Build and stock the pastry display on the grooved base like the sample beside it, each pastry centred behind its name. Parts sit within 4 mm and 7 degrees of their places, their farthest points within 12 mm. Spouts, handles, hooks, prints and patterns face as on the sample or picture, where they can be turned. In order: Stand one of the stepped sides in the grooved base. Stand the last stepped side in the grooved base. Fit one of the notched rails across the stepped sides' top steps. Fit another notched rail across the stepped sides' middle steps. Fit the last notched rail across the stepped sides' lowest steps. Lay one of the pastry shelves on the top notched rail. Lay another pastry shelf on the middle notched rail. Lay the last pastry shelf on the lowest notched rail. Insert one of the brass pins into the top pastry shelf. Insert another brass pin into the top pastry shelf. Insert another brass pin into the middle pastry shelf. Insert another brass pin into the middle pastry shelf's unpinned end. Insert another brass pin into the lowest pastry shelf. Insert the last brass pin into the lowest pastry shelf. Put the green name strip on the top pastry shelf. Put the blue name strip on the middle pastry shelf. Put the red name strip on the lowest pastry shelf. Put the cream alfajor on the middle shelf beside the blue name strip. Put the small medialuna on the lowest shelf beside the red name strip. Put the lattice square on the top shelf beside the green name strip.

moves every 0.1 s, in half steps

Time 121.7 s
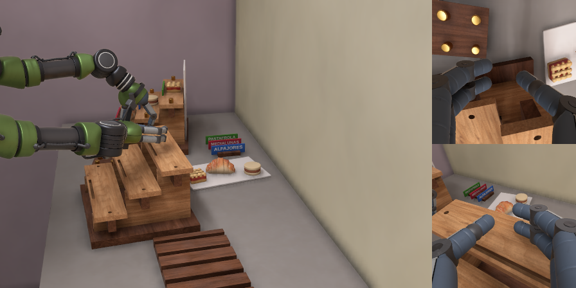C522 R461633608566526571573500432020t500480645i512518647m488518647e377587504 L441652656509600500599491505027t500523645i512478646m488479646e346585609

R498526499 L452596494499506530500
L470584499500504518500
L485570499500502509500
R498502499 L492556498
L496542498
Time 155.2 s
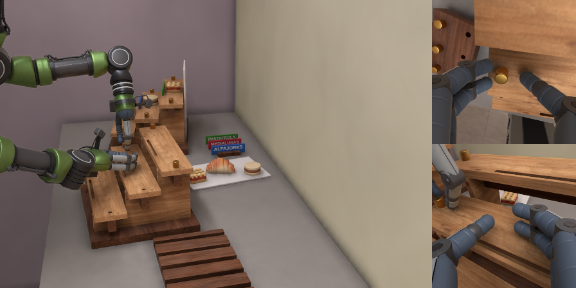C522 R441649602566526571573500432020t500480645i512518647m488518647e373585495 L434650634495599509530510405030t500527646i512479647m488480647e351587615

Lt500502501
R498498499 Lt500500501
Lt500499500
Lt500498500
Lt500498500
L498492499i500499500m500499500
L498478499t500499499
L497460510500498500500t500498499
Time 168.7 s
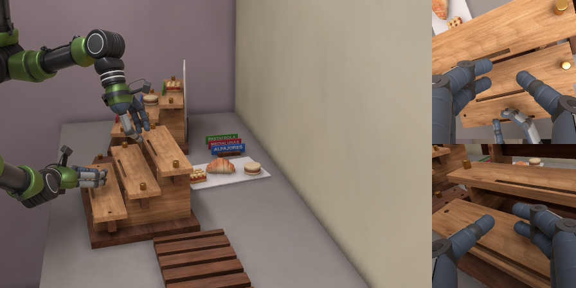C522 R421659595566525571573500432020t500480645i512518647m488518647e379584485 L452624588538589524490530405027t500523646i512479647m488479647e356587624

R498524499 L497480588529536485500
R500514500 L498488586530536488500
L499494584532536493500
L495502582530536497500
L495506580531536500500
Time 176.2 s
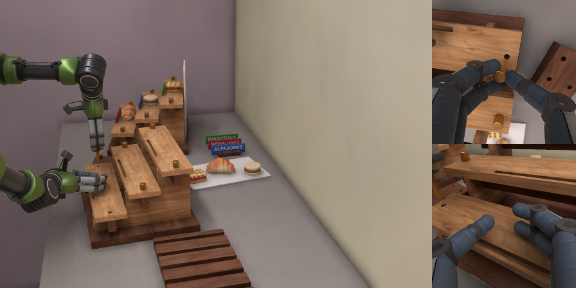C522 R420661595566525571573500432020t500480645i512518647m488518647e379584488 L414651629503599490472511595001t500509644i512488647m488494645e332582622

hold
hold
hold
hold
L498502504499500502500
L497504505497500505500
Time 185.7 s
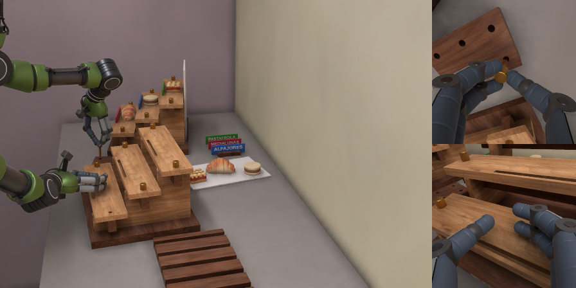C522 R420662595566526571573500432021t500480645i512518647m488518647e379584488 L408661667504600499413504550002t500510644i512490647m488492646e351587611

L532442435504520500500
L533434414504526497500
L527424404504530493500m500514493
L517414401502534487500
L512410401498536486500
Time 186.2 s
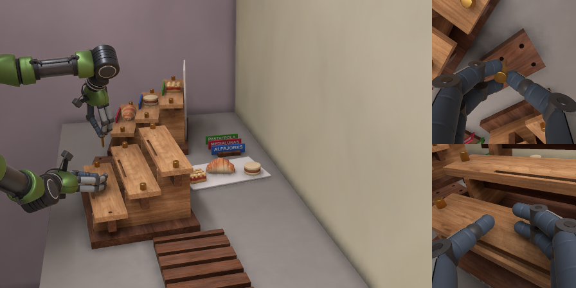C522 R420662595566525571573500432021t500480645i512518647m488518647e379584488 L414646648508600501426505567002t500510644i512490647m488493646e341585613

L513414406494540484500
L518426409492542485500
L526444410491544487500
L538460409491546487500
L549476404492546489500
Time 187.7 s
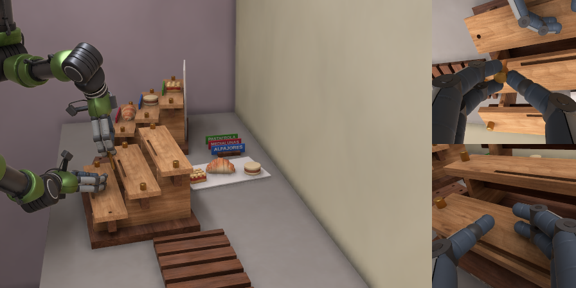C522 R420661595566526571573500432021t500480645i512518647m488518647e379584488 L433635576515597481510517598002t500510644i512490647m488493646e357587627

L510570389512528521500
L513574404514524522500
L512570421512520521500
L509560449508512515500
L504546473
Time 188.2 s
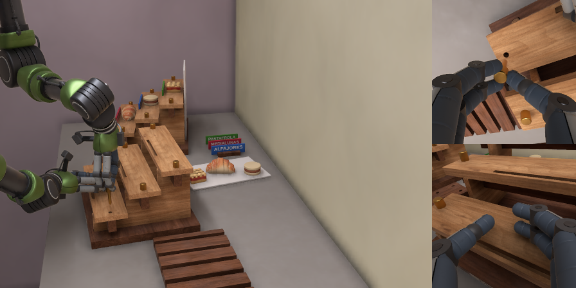C522 R421661595566526571573500432021t500480645i512518647m488518647e379584488 L436649558498599489522511597002t500510644i512490647m488493646e373587611

L499528493501502503500
hold
Li500520490
L499500502
hold
hold
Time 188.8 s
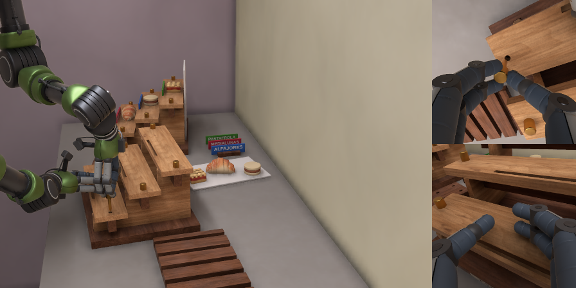C522 R420661595566525571573500432021t500480645i512518647m488518647e379584488 L436652558497599489522511597002t500510644i512490646m488493646e374587610

L498506504
L499514506501500503500
L496522507
L498524504
L499526502
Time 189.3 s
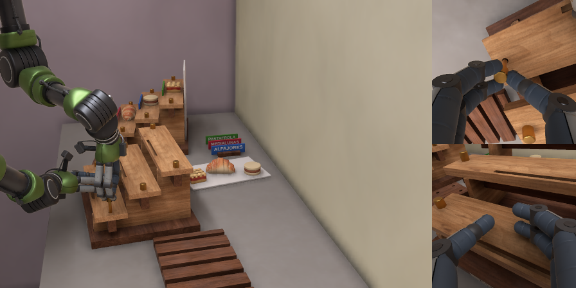C522 R421661595566525571573500432021t500480645i512518647m488518647e379584488 L435655559496599490522511597002t500510644i512490646m488493646e375587609

L499528502
R498502499 L497528501
R497504501 L497528501
R499504502 L497528501
R499502502 L497532501
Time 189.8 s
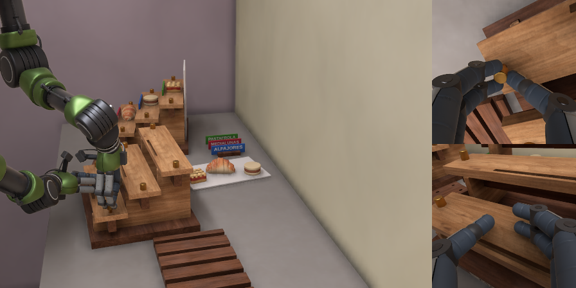C522 R420662595566525571573500432021t500480645i512518647m488518647e380584488 L436661559496599490522511597002t500510644i512490646m488493646e376587609

L499530502
L499528502
hold
Li500518492m500514493
R500498500 L498510499
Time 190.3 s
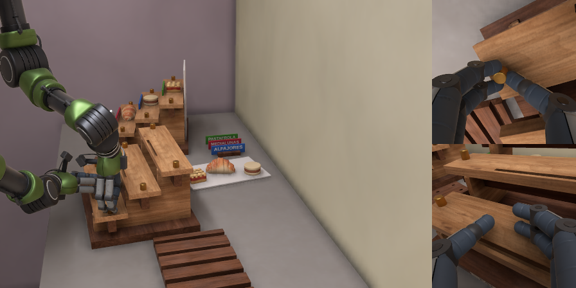C522 R420662595566525571573500432021t500480645i512518647m488519647e380584488 L436663559497599490522511597001t500509643i512489646m488493645e376586608

R502494501 L498500499
L497498501
hold
R498498499
hold
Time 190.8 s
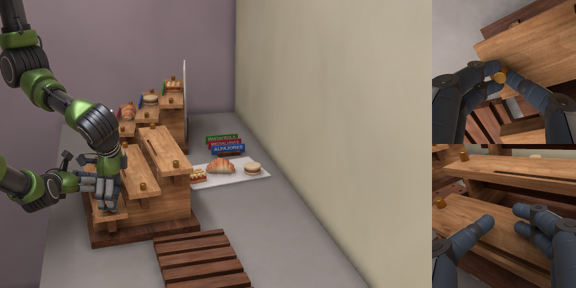C522 R421661595566526571573500432021t500480645i512518647m488519647e379584488 L436663559496599490522511597001t500509644i512489646m488493645e376587609

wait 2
Lt500486494i500514495m500510496
Li500513495m500509496
R498500504 Lt500485493i500514494m500510495
Lt500483492i500516493m500512494
Lt500481490i500518492m500514493
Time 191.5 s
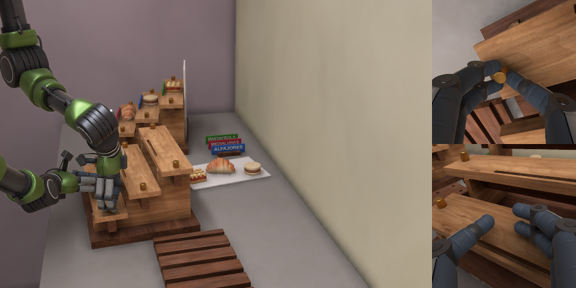C522 R420661595566525571573500432021t500480645i512518647m488519647e380584488 L435663559496599490522511597002t500510644i512489647m488493646e376587609

Lt500480490i500519492m500515493
hold
Lt500482491i500517493m500513494
Lt500481490i500519492m500515493
Lt500490496i500510497m500508497
Lt500499500i500501500m500501500
Lt500501500i500499500m500499500
Lt500502500i500497500m500497500
Lt500503499i500496499m500496499
Lt500509500i500493499m500489500
Lt500511501i500493499m500487500
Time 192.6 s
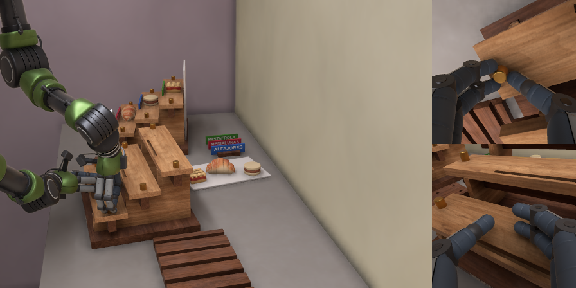C522 R421662596566525571573500432021t500480645i512518647m488519647e380584488 L435663559496599490522511597011t500513644i512484646m488488645e376587609

Lt500512502i500495500m500489501
Lt500511502i500498500m500496501
L499502502t500509502m500500501
L499502502t500508502i500501500
L499500502t500507502
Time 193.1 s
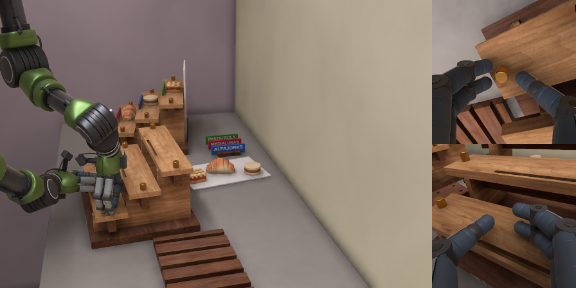C522 R420661595566525571573500432021t500480645i512518647m488519647e380584488 L435663559496599490522511597026t500522645i512480646m488479647e376586608

hold
L499498502t500506502
L499496502
Lt500504502
Lt500502501
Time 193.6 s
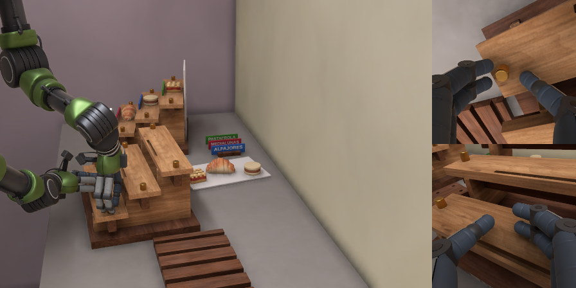C522 R420661596566525571573500432021t500480645i512518647m488519647e380584488 L436662559496599490522511597030t500527647i512480646m488480647e376587608

Lt500500501
Lt500499500
Lt500498500
L499498502t500497499
L498486504t500497499
L498466508t500496499
L495442524499498497500
L492426543495494496500
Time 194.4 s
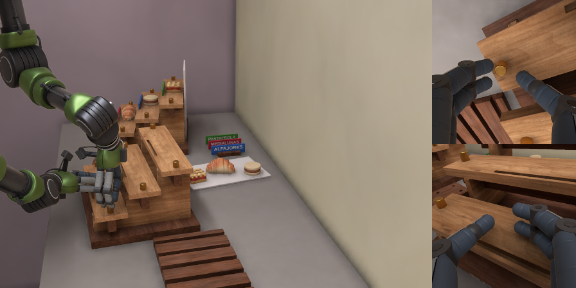C522 R421662596566525571573500432021t500480645i512518647m488519647e380584488 L436657560497599490522511597025t500522646i512480646m488480647e374587610

R497500501 L489420573494492490500
L488424599491488487500
L491436618492486485500
R497496501 L496448627494484484500
R498484499 L505462631496482485500
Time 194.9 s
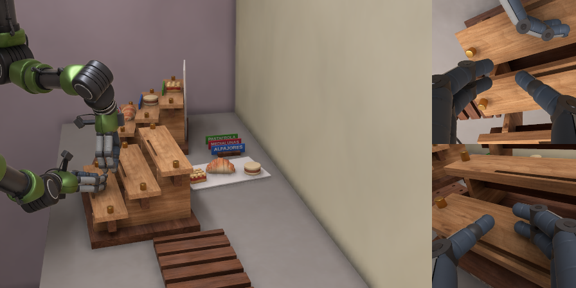C522 R420661596566525571573500432021t500480645i512518647m488519647e380584488 L434642580506598484515515598025t500521646i512480646m488480647e360588624

R503466495 L511474632500480487500
R513446478500506500500 L512484635502478487500
R525432459500514500500 L512490635503476488500
R541426435500522500500 L505492636504476491500
R555428420501530498500 L500492636506476492500
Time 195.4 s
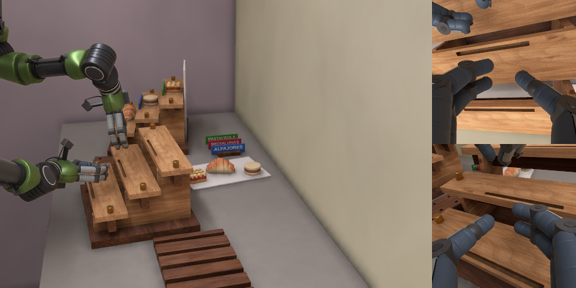C522 R424651590570526566569500427021t500480645i512518647m488519647e375581478 L437638608517597485501515599025t500521646i512480646m488480647e346586627

R570436412504536497500 L494486635507478490500
R578446409504540495500 L490482635508478488500
R585460408503544495500 L485476635507478486500
R589474408503546495500 L488472634509476486500
R591490409502548496500 L494472635510476485500
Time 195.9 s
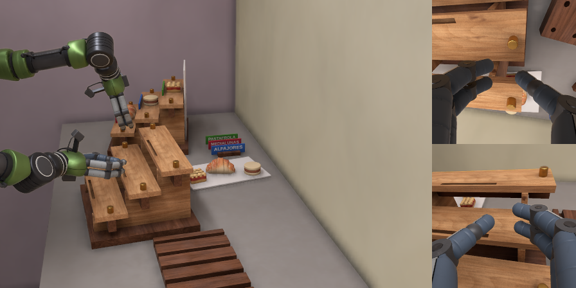C522 R440640570587523544545500411021t500480645i512518647m488519647e359575475 L435634637527596493485512598025t500521646i512480646m488480647e337584619

R590504406501550498500 L504476633509476486500
R589514405499550502500 L514486636509476486500
R586520402499548502500 L524494634509476491500
R587524400498548504500 L526500624508478493500
R587528400498548504500 L526500611507482495500
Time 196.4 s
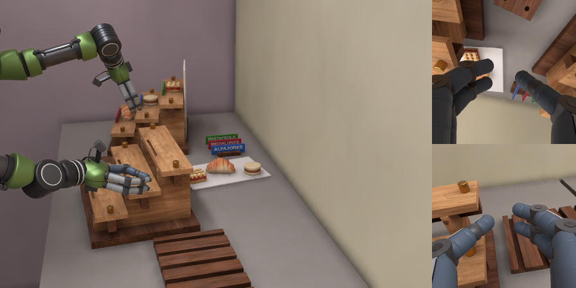C522 R459643549596524512512501401021t500480645i512518647m488519647e349577489 L438631665535594503470508595025t500521646i512480646m488480647e346586612

R586534402498546504500 L522500587504486495500
R586538406499542502500 L517498562
R581538412499538502500 L510498534503494499500
R572536421501532503500
R555526438502524501500
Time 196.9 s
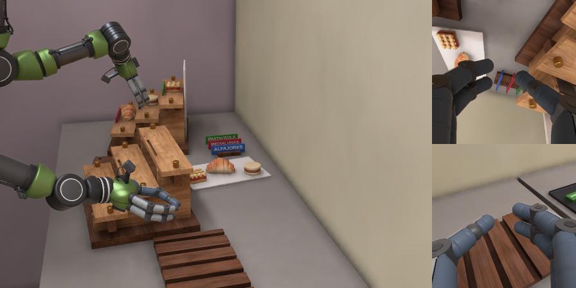C522 R477650529595526483482500402021t500480645i512518647m488519647e356582504 L442631678536593507464507593025t500521646i512480646m488480647e354587614

R538518454500518500500
R519508474
hold
hold
hold
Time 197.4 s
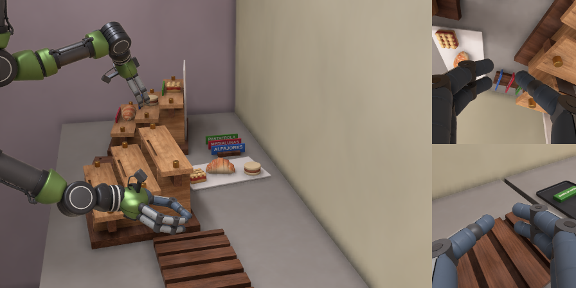C522 R482653523593526475474500403021t500480645i512518647m488519647e360584507 L442631678536593508463507593025t500521646i512480646m488480647e354587614

hold
hold
B501502496
B504508484
L499500502 B509517468
B515524452
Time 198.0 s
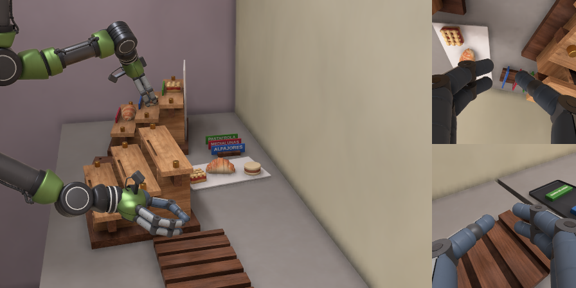C522 R480653519592526470468501405021t500480645i512518647m488519647e358584510 L450630676537593506469506595025t500521646i512480646m488480647e357587618

R501500507500500500500 B519530440
B521533433
B521534431
B521532434
B518528442
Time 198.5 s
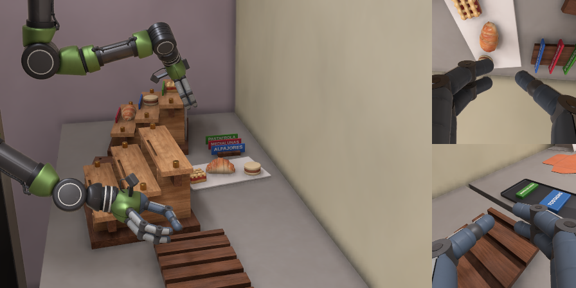C522 R475653511582526448447500416021t500480645i512518647m488519647e354584530 L484631671537593496493507600025t500521646i512480646m488480647e379587634

B514522454
B509514469
R495498496 B504507485
hold
hold
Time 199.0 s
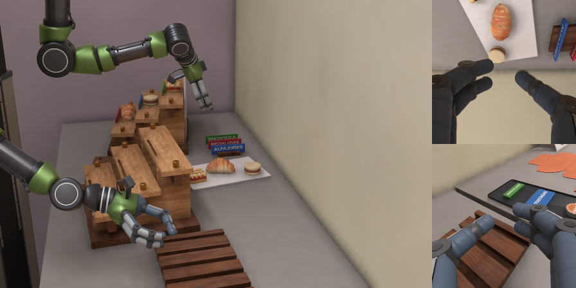C522 R473653507577526442440500420021t500480645i512518647m488519647e353584538 L494631666536593493501507600025t500521646i512480646m488480647e388587639

hold
hold
hold
L506504516500498500500
L511506532500494500500
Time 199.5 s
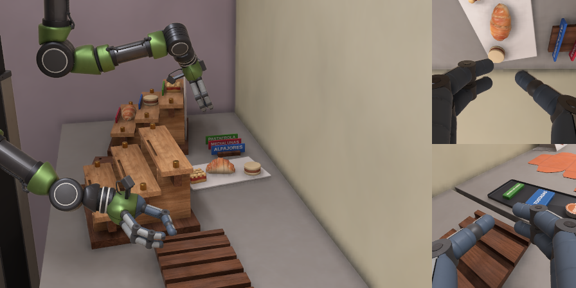C522 R473653507577526442440500420021t500480645i512518647m488519647e353584538 L494631667537593494500507600025t500521646i512480646m488480647e389587639

L521508557502490501500
L534512577504488502500
L546520593506486501500
L553532606506486501500
L550544611507486504500
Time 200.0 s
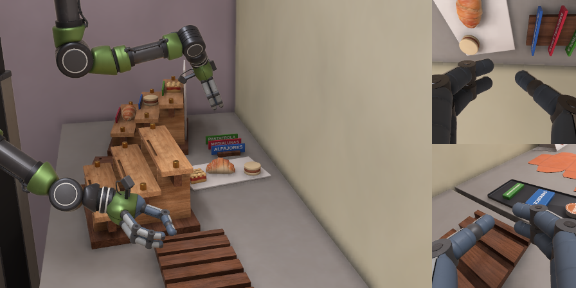C522 R473653507578526442440500420021t500480645i512518647m488519647e354584538 L503636685536593499491504600025t500521646i512480646m488480647e401588641

L545554613506488505500
L533558614507488508500
L523558616506488510500
L508562615505488509500
L495568611502490510500
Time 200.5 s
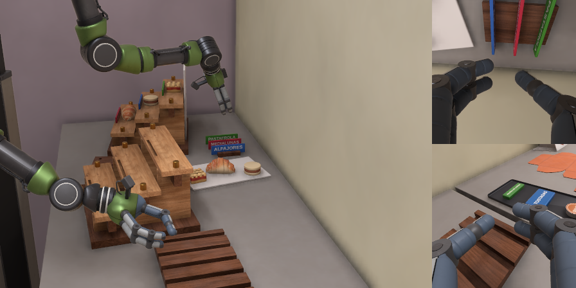C522 R473653507577526442440500420021t500480645i512518647m488519647e354584538 L509649709530595505482500598025t500521646i512480646m488480647e418586649

L479580599500492513500
L471592582497494516500
L475598561497496514500
L486598542497496510500
L498584523
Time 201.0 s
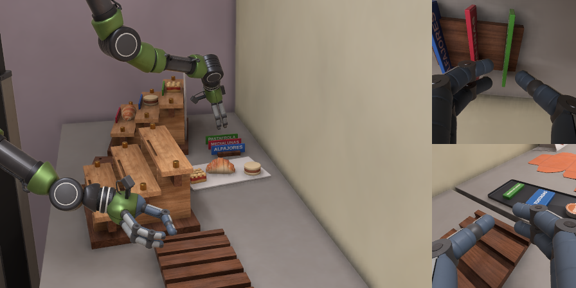C522 R473653507577526442440500420021t500480645i512518647m488519647e353584538 L505669725521598504479500598025t500521646i512480646m488480647e430581660

L504568511
L505550503
L504538500
L503522499
L501510498
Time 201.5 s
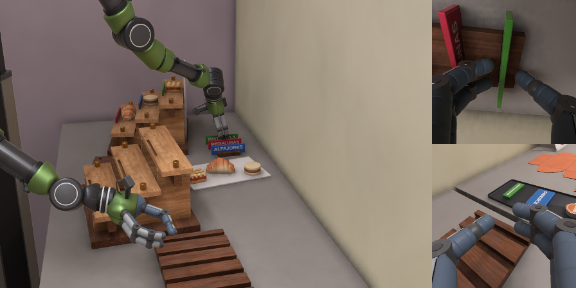C522 R473653507577526442440500420021t500480645i512518647m488519647e353584538 L507679726520598504478500598025t500521646i512480646m488480647e439576667

hold
hold
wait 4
L497496496
hold
hold
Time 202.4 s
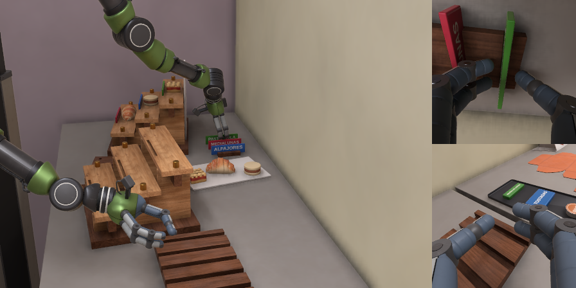C522 R473653507577526442440500420021t500480645i512518647m488519647e353584538 L507679725520598504478500598025t500521646i512480646m488480647e440575667

hold
L498500499t500495500i500503501m500505500
L498502499i500504501
Lt500494500i500505500m500506500
Lt500494500i500506500m500506500
Lt500494500i500506500m500506500
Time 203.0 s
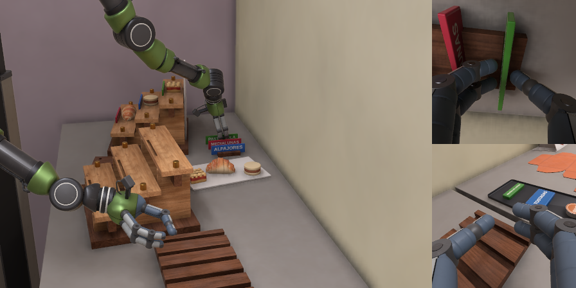C522 R473653507577526442440500420021t500480645i512518647m488519647e353584538 L507680725520598504478500598012t500515646i512485647m488486647e440575667

Lt500494500i500506500m500506500
Lt500494500i500506500m500506500
Lt500497500i500506500m500506500
Lt500495498i500504498m500504498
Lt500487493i500510495m500510495
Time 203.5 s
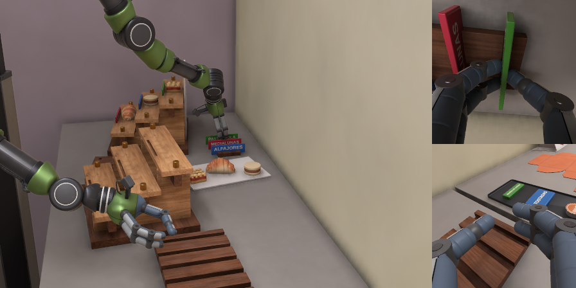C522 R473653507577526442440500420021t500480645i512518647m488519647e353584538 L507679725520598504478500598003t500510647i512491648m488491648e440575667

Lt500479488i500515492m500516492
L498496499t500478487i500517491m500518491
L498484499
L499468497t500480489
L500452496500502500500
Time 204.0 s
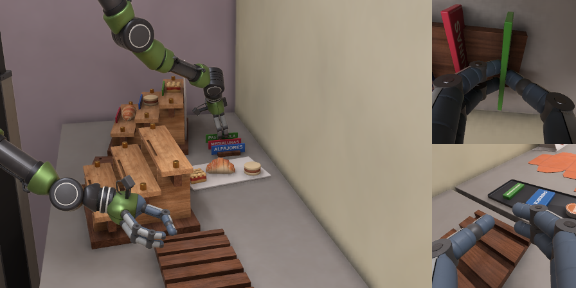C522 R473653507577526442440500420021t500480645i512518647m488519647e353584538 L507678725520598504478500598000t500508645i512491646m488491647e439576666

L499440488502504501500
L506430465504510500500
L514426435507516499500
L519426407509522500500
L520428392508530502500
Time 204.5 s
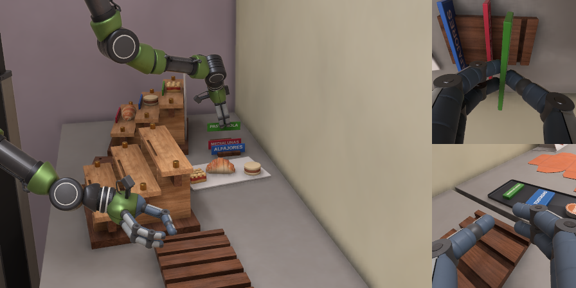C522 R473653507577526442440500420021t500480645i512518647m488519647e353584538 L509664717521598506486497599000t500508645i512491646m488491647e428582656

L516434381505536503500
L510442378505540503500
L500450373503542504500
L487458371503544504500
L471464372502546505500
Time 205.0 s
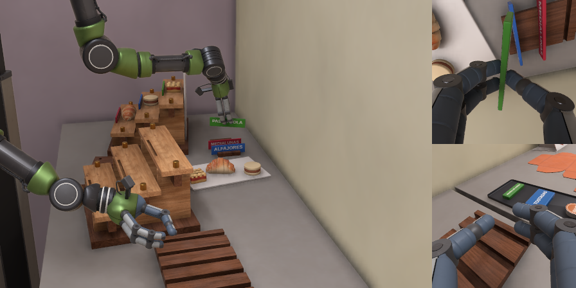C522 R473653507577526442440500420021t500480645i512518647m488519647e353584538 L511652691519598505515492599000t500508645i512491646m488491647e415587645

L459466375502546505500
L448464379502546505500
L440460382503544504500
L435456386502544501500
L433450392502544501500t500481490m500519490
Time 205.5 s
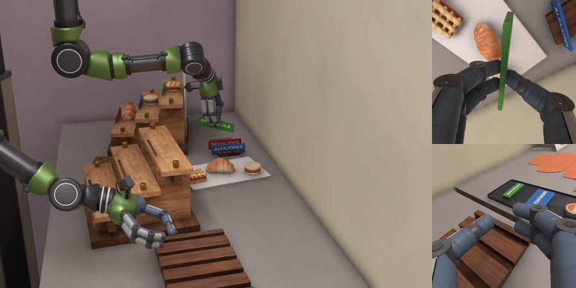C522 R473653507577526442440500420021t500480645i512518647m488519647e354584538 L500644664517599501547491588000t500508645i512491646m488491647e397588641

L434444394500544500500
L435442397498542499500
L435442397498542499500
L433444396496542498500
L432448393496544500500
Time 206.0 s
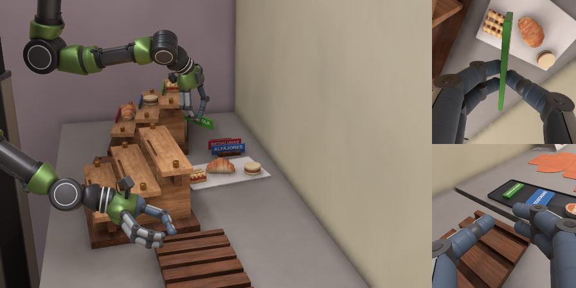C522 R473653507577526442440500420021t500480645i512518647m488519647e354584538 L486632642517598496572490569000t500508645i512491646m488491647e379585644

L430456392493544501500
L428468392491542505500
L425480390488542507500
L422494391488540512500
L419506396486536515500
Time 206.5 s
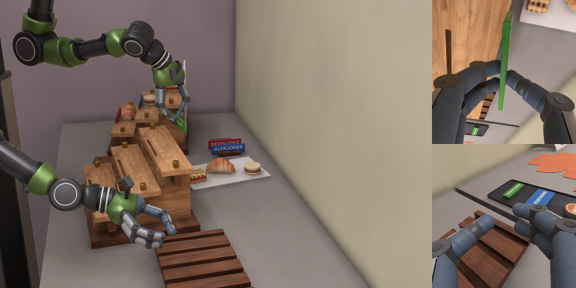C522 R473653507577526442440500420021t500480645i512518647m488519647e354584538 L471625619512598486590496544000t500508645i512491646m488491647e371582655

L423518407487530518500
L430526424488526516500
L451534449492516512500
L474538472495508506500
L490528488
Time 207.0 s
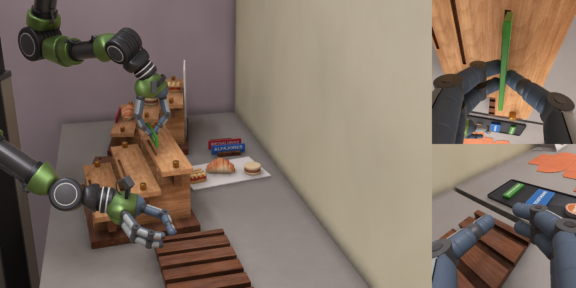C522 R473653507577526442440500420021t500480645i512518647m488519647e354584538 L458631604499598479596507528000t500508645i512491646m488491647e372581662

hold
L500504500
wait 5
L500500500
hold
hold
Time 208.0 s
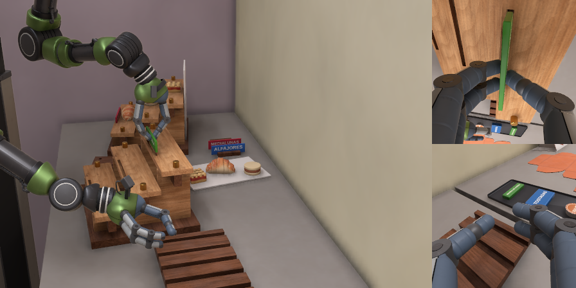C522 R473653507577526442440500420021t500480645i512518647m488519647e354584538 L458633604499598478596507528000t500508645i512491646m488491647e372581662

L500502500496502500500
L499502497493502501500
L499504497491504500500
L499502497492502498500
L498506499494502499500
